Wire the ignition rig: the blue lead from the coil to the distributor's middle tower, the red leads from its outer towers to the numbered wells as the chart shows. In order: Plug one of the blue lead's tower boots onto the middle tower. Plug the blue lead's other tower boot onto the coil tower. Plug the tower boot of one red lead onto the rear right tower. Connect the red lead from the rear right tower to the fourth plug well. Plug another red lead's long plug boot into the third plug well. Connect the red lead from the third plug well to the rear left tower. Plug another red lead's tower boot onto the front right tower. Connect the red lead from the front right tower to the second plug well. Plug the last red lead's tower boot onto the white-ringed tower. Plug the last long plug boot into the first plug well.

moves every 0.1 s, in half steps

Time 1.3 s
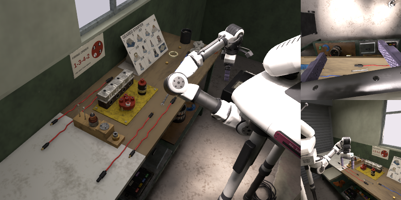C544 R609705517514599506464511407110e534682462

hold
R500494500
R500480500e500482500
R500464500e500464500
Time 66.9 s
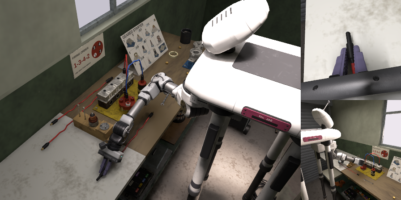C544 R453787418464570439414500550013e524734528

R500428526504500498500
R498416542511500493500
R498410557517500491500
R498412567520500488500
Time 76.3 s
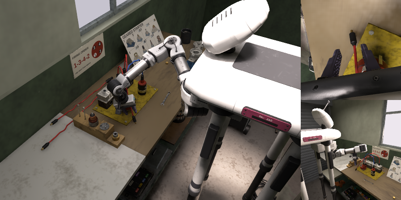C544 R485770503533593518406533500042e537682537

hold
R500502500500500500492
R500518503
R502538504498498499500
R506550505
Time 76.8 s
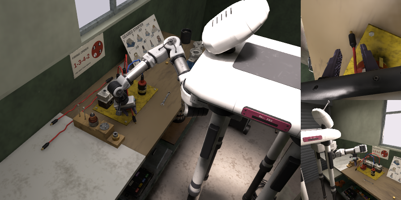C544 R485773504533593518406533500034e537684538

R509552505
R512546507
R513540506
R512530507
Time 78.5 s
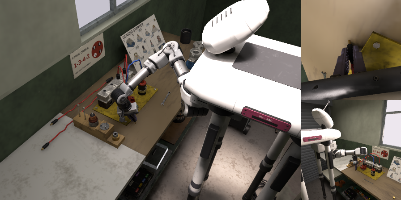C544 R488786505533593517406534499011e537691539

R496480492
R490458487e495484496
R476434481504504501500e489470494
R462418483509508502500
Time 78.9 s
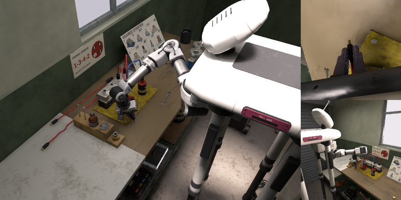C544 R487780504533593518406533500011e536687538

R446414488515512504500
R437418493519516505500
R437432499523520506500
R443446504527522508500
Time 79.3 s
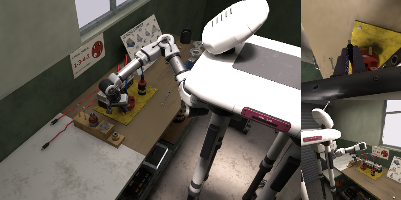C544 R474762501532591526405529515011e526678533

R454464510527524511500
R464478517528524512500
R470488528528524512500
R473490540528522512500
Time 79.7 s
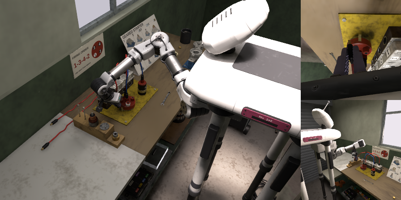C544 R466756504530587539408516536011e519673528

R480494563526520513500
R489498581523518513500
R508508590515512510500
R521516586509506505500
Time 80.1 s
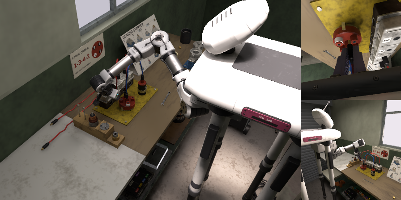C544 R464756520529583548413502549011e521671529

R526518567
R521514545502500501500
R511508522
R505502507
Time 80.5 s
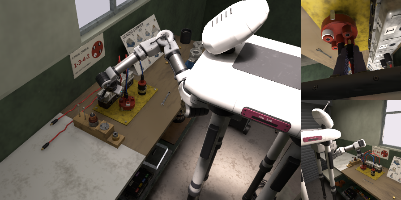C544 R468759530529582550413500550013e527671531

hold
hold
R500500500
R500502500
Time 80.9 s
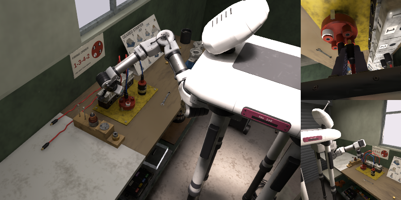C544 R468759530528582550413500550016e527671531

R501508498
R501516498497500500500
R503518500
R502518501
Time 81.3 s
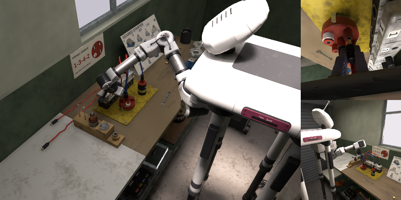C544 R468761530528583549413500550016e527673532

R501516498
R501516498
R500516500
R500518500
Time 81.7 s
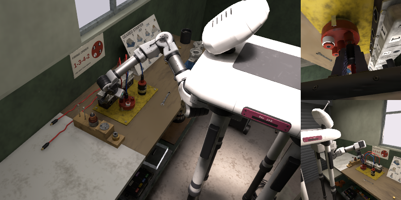C544 R468764530528582549413500550016e526675532

R500522500
R502522501
R502526501
R503530502
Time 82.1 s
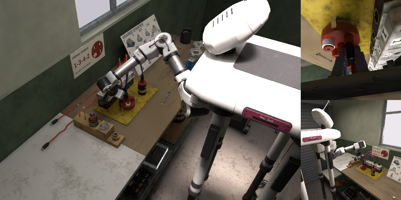C544 R468766530528582550413500550016e525676532

R503530502
R503522502
R502512501
R500502500
R500498500
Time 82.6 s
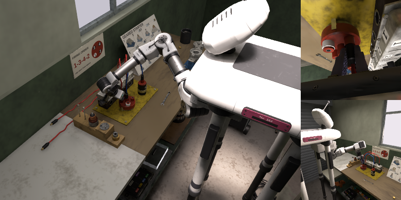C544 R468767530529582549413500550016e525676532

R500496500
hold
hold
R500496500500500500510
hold
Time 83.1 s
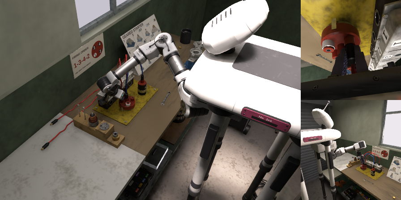C544 R468767530528583549413500550016e526676532

hold
hold
hold
hold
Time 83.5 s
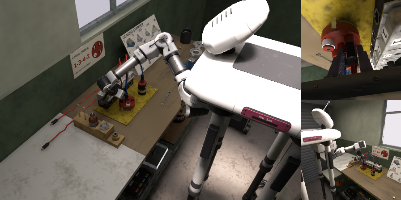C544 R468766530528583549413500550026e526675532

R498490493
R491472483
R479450468
R466434455499500502500
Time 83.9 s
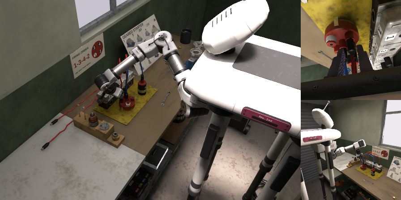C544 R465759525528583549413500550026e524673531

R450428447493502505500
R435434441484502510500
R422446438475502516500
R413456436472500519500
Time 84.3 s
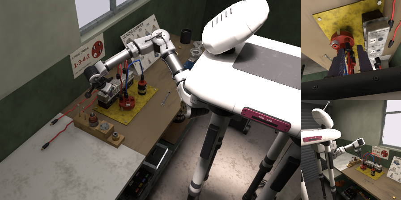C544 R454747514523589540414500551026e519669527

R409466435471502520500
R405474433470502522500
R403482433468502521500
R401488432468500521500
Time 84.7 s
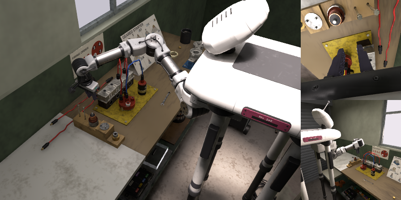C544 R434741500510598519415498552026e512673524

R401494432468502521500
R399500430469502524500
R399508430467502522500
R401516432467502522500
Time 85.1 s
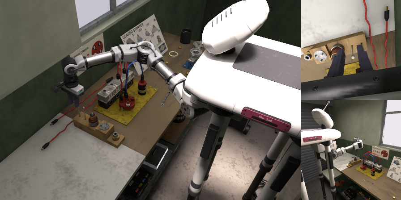C544 R411741484493599492416499554026e501681520

R403526433468502521500
R406536435470502522500
R409546438470500522500
R414556442468500521500
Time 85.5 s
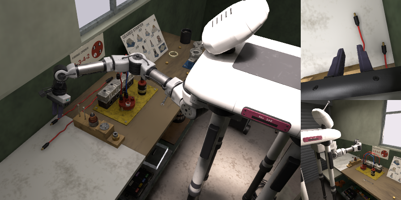C544 R394747472481594473416499555026e492694514

R421566445469502519500
R427574450472502519500
R437578457476502517500
R451582466479502514500
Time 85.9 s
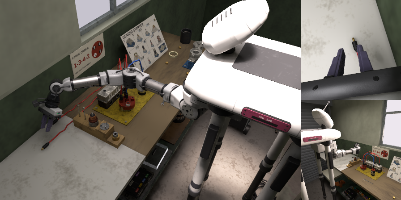C544 R377763460469583453417501556026e485710506

R466576475484500510500
R482562488492500507500
R492538497
R498516499
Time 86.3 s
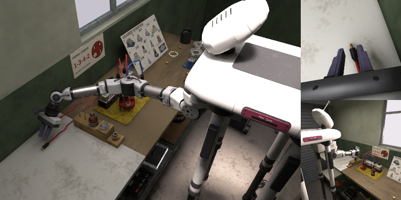C544 R374774458466579449417501556026e483719501

hold
hold
hold
R498518499
R497536498502498501500
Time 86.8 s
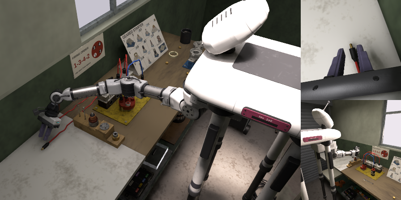C544 R374774458466579449417500556026e483720500

R497548498
R498548499
R500544500
R500540500
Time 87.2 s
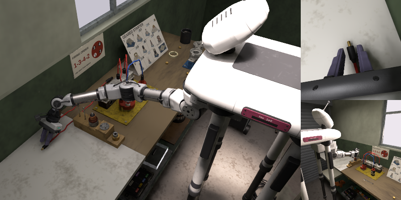C544 R373785457466579449417500556026e482724497

R500530500
R500524500
R500514500
hold
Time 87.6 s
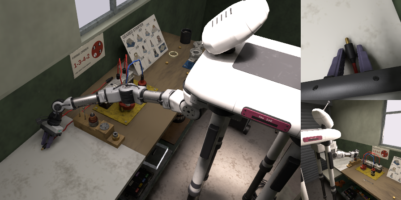C544 R373790457466579449417500555026e482727495

hold
R500498500501500498474
hold
hold
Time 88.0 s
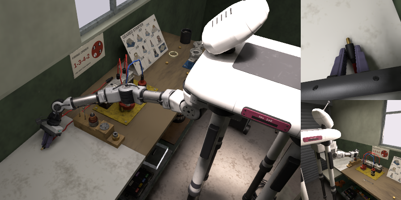C544 R373790457466579449417500555019e482727495

hold
hold
hold
hold
R502478501
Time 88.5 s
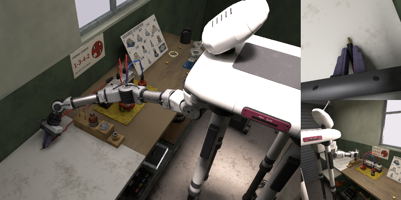C544 R373790457466579449417500555011e482727495

R503450500
R503418500
R502400497
R502386497
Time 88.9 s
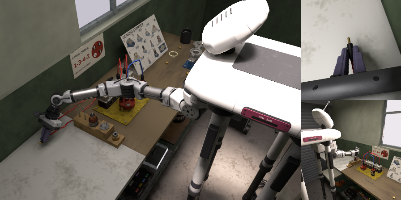C544 R374775457466580450417500556011e483719500

R504382495
R502380497
R504380495
R504382495
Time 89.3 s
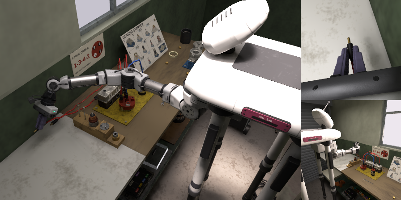C544 R374753457466580450417500555011e483707504

R504382495
R502382494
R501382493
R502380491
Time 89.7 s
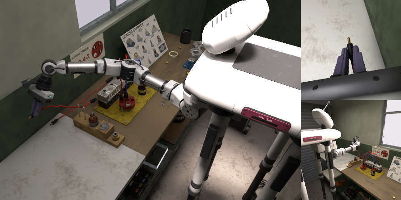C544 R375726455466580450417500555011e483694503

R502380491499502502500
R500382490499506502500
R500384487500512500500
R501386483500518500500
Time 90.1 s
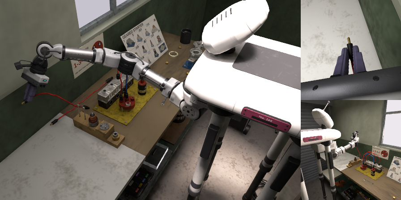C544 R376701453464579451419500559011e482681498

R501386480500524500500
R501390476500530500500
R501396473500536500500
R504412472499538502500
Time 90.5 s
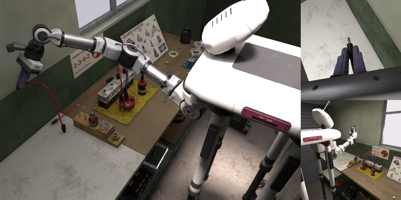C544 R376678448455579459433500574011e483667492

R506428474499538502500e509454482
R510444477500538500500e507472488
R516456480500540500500e503484492
R521468486500540500500e503494500
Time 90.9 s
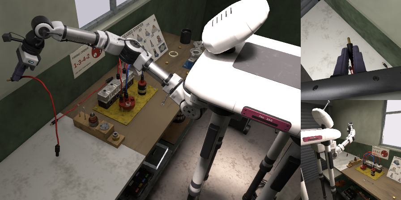C544 R378666443445579473456500590011e485660490

R526476493500540500500e502500504
R533486500498538499500e504504511
R539492505494538498500e504514518
R546498513488538498500e502526527
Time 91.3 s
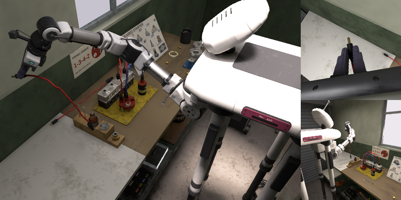C544 R385662443440579489483501599011e486661492

R551502520486538499500e510524536
R558506530484536498500e522514546
R564510535484534495500
R570514543481534492500
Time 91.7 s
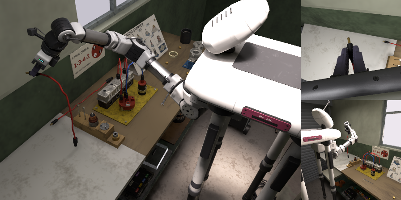C544 R397663449439579496509512599011e490665502

R574518548479534491500
R579520555479532491500
R582522557477532490500
R584524561476530491500e566518565
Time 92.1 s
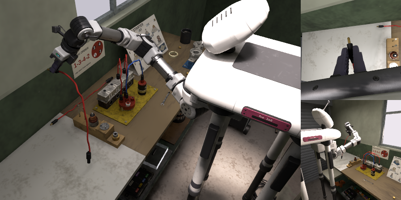C544 R410666459442581499531523592011e500668514

R584526564476530491500
R587526567475530493500
R587530567472530493500
R586532568472530493500
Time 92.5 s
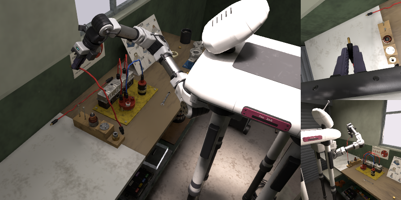C544 R430672474445583496553538575011e516675528

R585532570472528493500
R585534570472528496500e605544548
R583536569471528498500e613544541
R582536567471528498500
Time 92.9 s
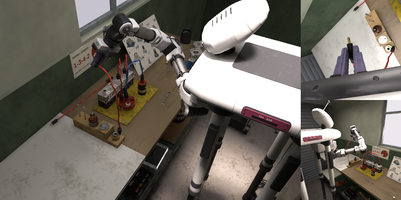C544 R446678487446584492567548557011e537685538

R579536565470528499500
R574540564472528500500
R571540564472526500500
R567542561472526500500
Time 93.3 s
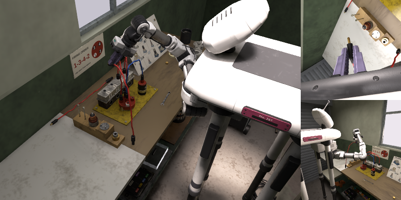C544 R462686500443581487575558531011e558700541

R564544558470526502500
R561546556470524502500e571590482
R558550556468522502500e567594474
R553554552466522501500e562592467
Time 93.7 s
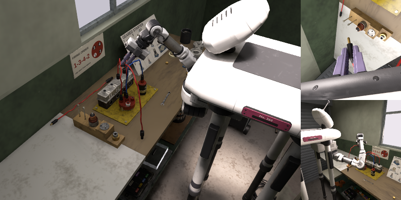C544 R476697514438576479577564501011e573719538

R550556550466520501500
R542558544466520501500
R535560540466520501500
R528560535467522500500
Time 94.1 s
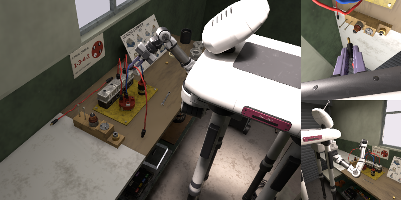C544 R485709524433568470574561473011e584737529

R524558534468522498500
R518558529468524498500
R514554524471524498500
R507534513483514499500
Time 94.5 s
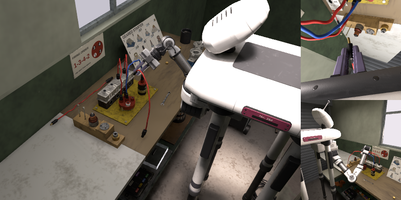C544 R489720529429562467569553451011e588749520

R503512505
R500502500
hold
R500500500498502499500
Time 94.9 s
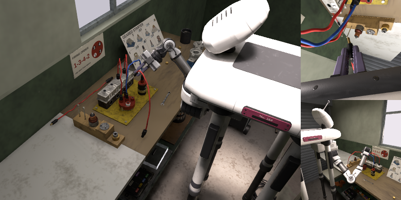C544 R490723530428561467567550446011e588751519

R502514504491508498500
R504536511482516496500
R503552515474524494500
R499556514471526495500
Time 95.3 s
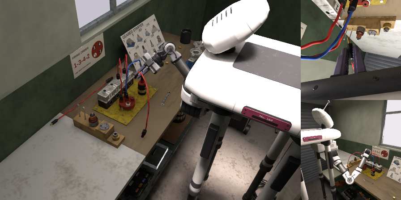C544 R490729532426559468562542434011e589756514

R496554512472528493500
R495552509473528492500
R494548508475528490500
R491548505473528489500
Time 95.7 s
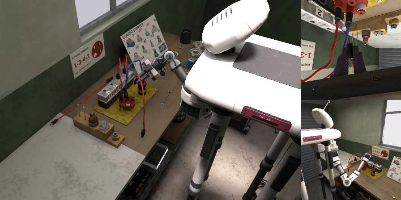C544 R489740534423557472549524416011e589763507

R488546503474530487500
R486546502477530487500
R486542502482526488500
R486538499485520490500
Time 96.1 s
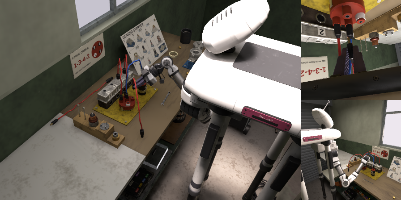C544 R487748535423560477533507406011e587768502

R488538498491512493500
R491542498
R494532498
hold
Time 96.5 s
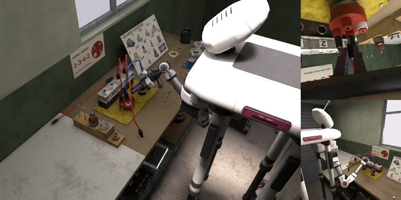C544 R484757535424562479526500403011e586772498

R498502499500500500500
R500500500
hold
hold
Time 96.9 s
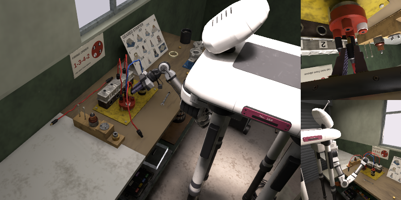C544 R484758534424561479526500403015e586772497

R501508498
R502518497500500497500
R500522497
R500518500
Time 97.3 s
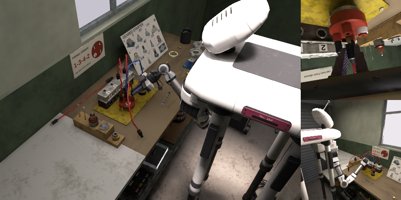C544 R484760534425562479526500403016e585773496

R500518500
R501516498
R500516500
R500520500
